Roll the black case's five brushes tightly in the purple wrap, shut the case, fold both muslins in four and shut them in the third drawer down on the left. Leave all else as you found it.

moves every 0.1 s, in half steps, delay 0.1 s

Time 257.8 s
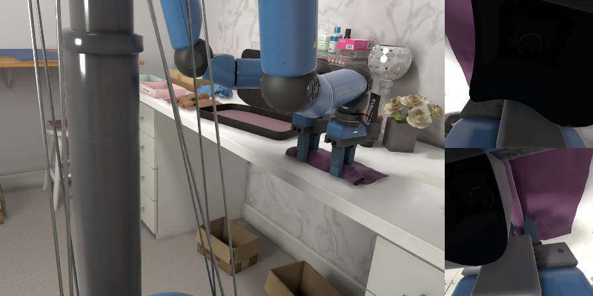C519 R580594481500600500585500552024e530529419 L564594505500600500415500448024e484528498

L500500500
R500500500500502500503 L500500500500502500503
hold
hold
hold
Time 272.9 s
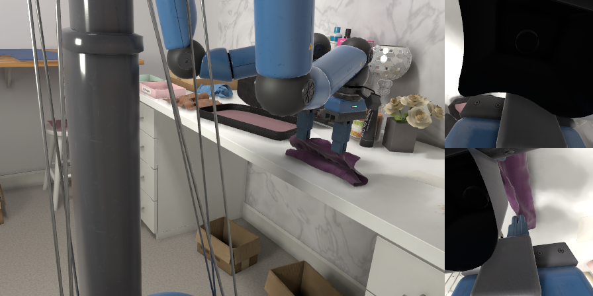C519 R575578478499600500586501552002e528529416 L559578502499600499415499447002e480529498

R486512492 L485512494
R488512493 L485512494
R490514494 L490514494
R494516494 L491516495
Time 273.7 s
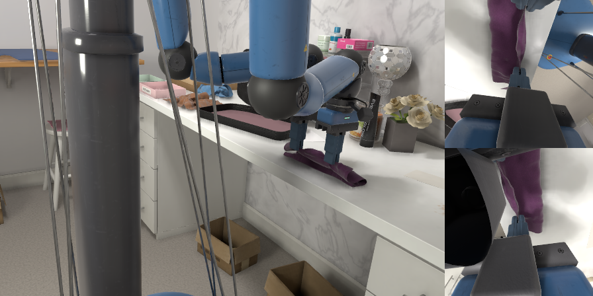C519 R572585476499600500586501552002e525530412 L554585499499600499415499447002e475530497

R495508497 L497508498
hold
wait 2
L499500502
R500504500 L499504502
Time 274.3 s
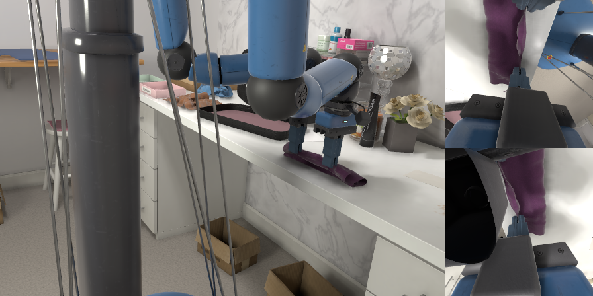C519 R571586475499600500586501552002e524530411 L554586499499600499415499447002e474530497

R500508500501500498500 L500508500503502499500
R500510500 L500510500
R500510500 L498510499
R500510500 L499510502
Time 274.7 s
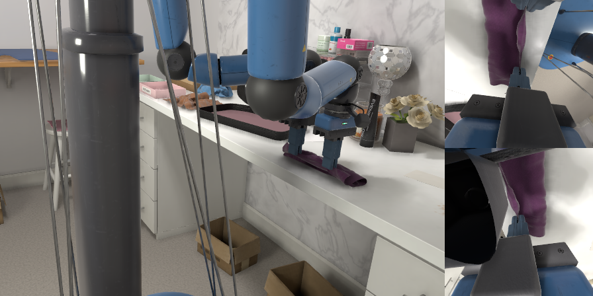C519 R571588475500600500586500552002e524530411 L554588499499600500415500448002e474530497

R500510500 L499510502
R500510500499500497500 L502510501
R502508501 L503510502
R503508502500500500500 L503508502
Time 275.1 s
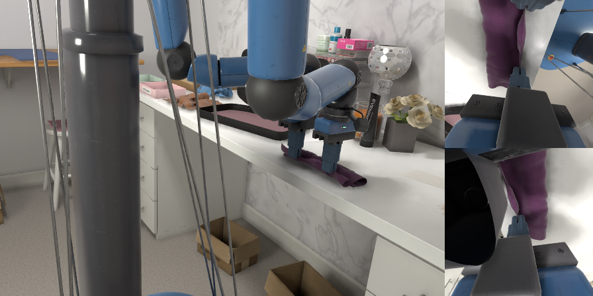C519 R571590475501600500586500552002e524530411 L554590499499600500415500448002e474530497

R504508500 L503508502
R504508500 L505508503
R503508502 L502508504
L501504503
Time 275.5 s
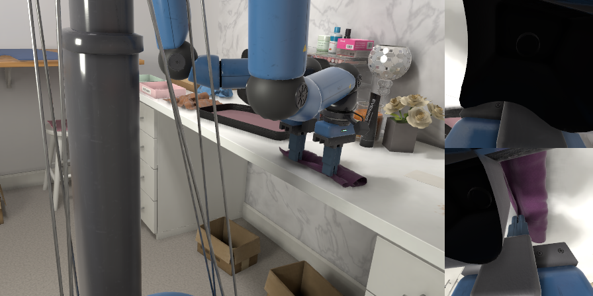C519 R572592476500600500586500552002e524530411 L555592499499600500415500448002e475530497

hold
hold
hold
R498500499500500500512 L498500499500500500512
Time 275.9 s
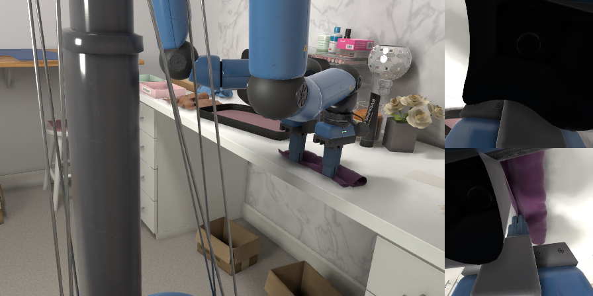C519 R572593476500600500586500552002e524530412 L555593500500600500415500448002e475530497

R497500498 L497500498
R495500497 L495500497
hold
R497500498500498500500 L497500498499500497500
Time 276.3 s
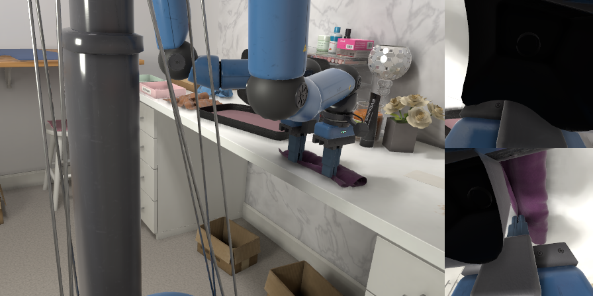C519 R571593476500600500586500552002e524530411 L554593499499600500415500448012e475530497

R497500498
R497500498 L497500498
hold
R498500499
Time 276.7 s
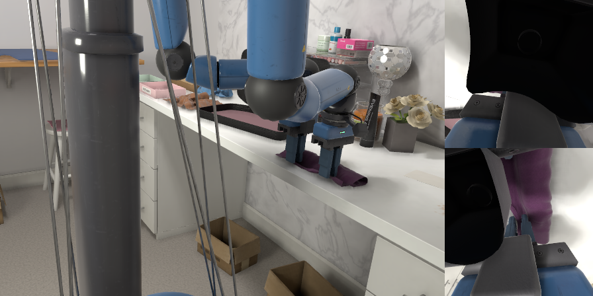C519 R570593475500600500585500553014e523530410 L554593499501600500415501448014e473530497

R497500498 L499500497
R495500497 L495500497
R493500496 L491500495
R491500495 L491500495
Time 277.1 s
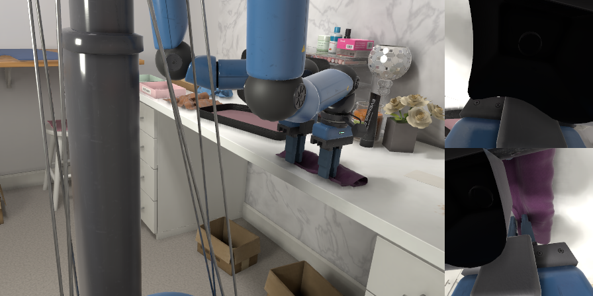C519 R570593475500600500585500553014e523530410 L553593499501600500415501448014e473530497

R491500495 L493500496
R493500496 L493500496
R493500496 L492500493
R492500493 L492502493
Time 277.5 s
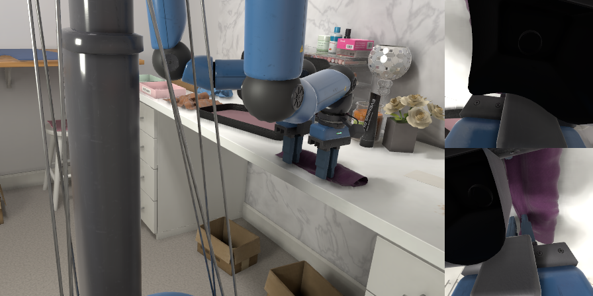C519 R568593474500600500585500553014e522530408 L551593498501600500415501448014e471530497

R492500493 L491502495
R493500496 L490500497
R492500498 L493500496
R491500495 L493500496
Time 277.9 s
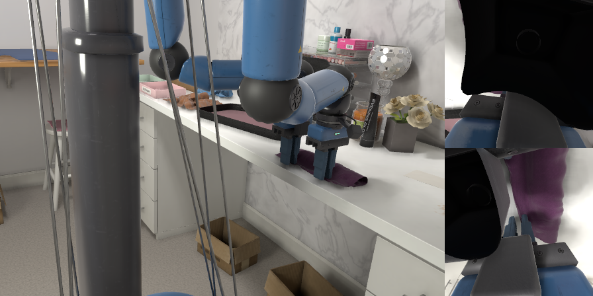C519 R567593472500600500585500553014e521531407 L550593496501600500415501448014e469530497

R491500495 L493498496
R491500495 L491498495
R493500496 L491498495
R495496497 L495496497
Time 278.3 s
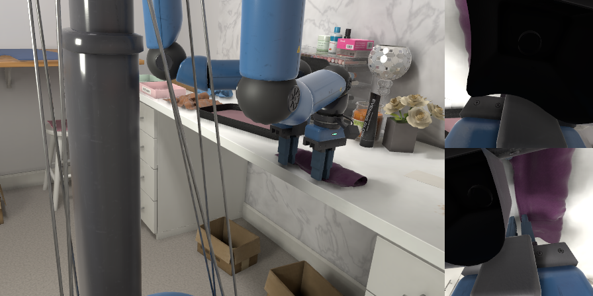C519 R565593471500600500585500553014e520531405 L548593495501600500415501448014e468531497

R497490498 L497492498
R498488499 L498490499
R498490499 L498488499
R497490498 L498488499
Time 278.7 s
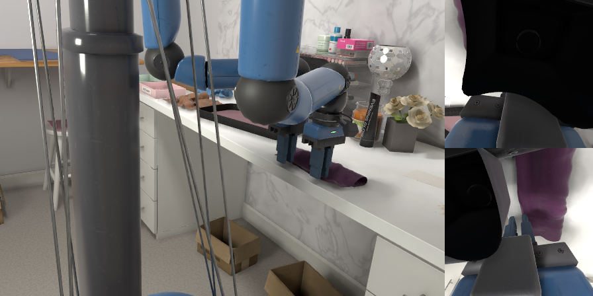C519 R564592471501600500585499553014e519531405 L547592495501600500415501448014e467531497

R497488498 L499488497
R498488499 L499490497
R499490497 L498490499
hold
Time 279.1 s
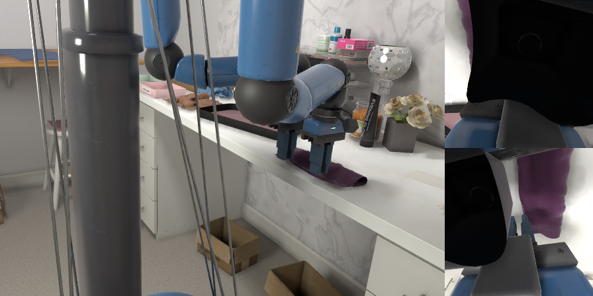C519 R563589471500600500585500553014e519531404 L547589494501600500415501448014e467531496

R500498500
hold
hold
R505496503500500500540 L505494503500500500540
R512490507 L512490507
